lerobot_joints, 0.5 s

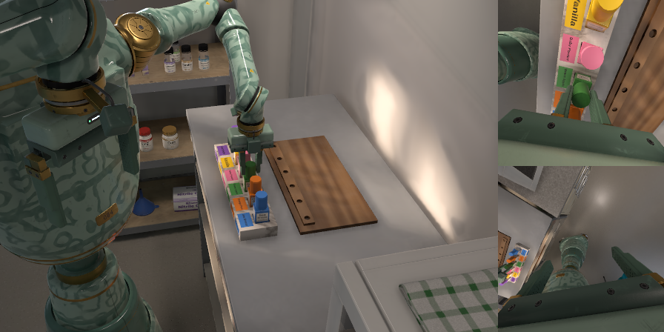R joints 137 39 -103 95 -101 128 -170, 408 -202 500, 0 0 -100, 0 -100 0, 110. L joints 55 93 -87 131 88 -74 -160, 252 398 98, 0 -1 -100, 70 71 -1, 30. Torso joints 435. Base. Camera 822 -502 879, -44 68 -59, 84 54 0
{"right_j1.pos": 137.2, "right_j2.pos": 39.4, "right_j3.pos": -103.2, "right_j4.pos": 95.2, "right_j5.pos": -101.1, "right_j6.pos": 128.3, "right_j7.pos": -170.3, "right_grip.pos": 100, "left_j1.pos": 54.6, "left_j2.pos": 92.6, "left_j3.pos": -86.7, "left_j4.pos": 130.8, "left_j5.pos": 87.6, "left_j6.pos": -73.8, "left_j7.pos": -160.3, "left_grip.pos": 27, "t1.pos": 434.6, "forward.pos": 0.0, "left.pos": 0.0, "turn_left.pos": 0.0}

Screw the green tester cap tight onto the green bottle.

{"right_j1.pos": 137.2, "right_j2.pos": 39.4, "right_j3.pos": -103.2, "right_j4.pos": 95.2, "right_j5.pos": -101.1, "right_j6.pos": 128.3, "right_j7.pos": -170.3, "right_grip.pos": 100, "left_j1.pos": 52.7, "left_j2.pos": 93.0, "left_j3.pos": -84.9, "left_j4.pos": 130.7, "left_j5.pos": 87.6, "left_j6.pos": -72.8, "left_j7.pos": -114.2, "left_grip.pos": 41, "t1.pos": 434.6, "forward.pos": 0.0, "left.pos": 0.0, "turn_left.pos": 0.0}
